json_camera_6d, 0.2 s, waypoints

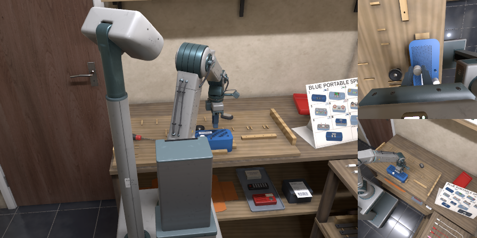R 165 22 1350, 2 87 49, 8 48 -87, 21. Base. Camera 820, -2 -87 -49
{"arm": {"position": [0.165, 0.022, 1.350], "rotation": [0.996, -0.061, 0.060, 0.082, 0.483, -0.872], "gripper": 0.021}, "base": [0.000, 0.000, 0.000]}

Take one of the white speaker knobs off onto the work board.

{"arm": {"position": [0.196, 0.025, 1.444], "rotation": [0.998, -0.053, 0.043, 0.063, 0.489, -0.870], "gripper": 0.000}, "base": [0.000, 0.000, -0.001]}
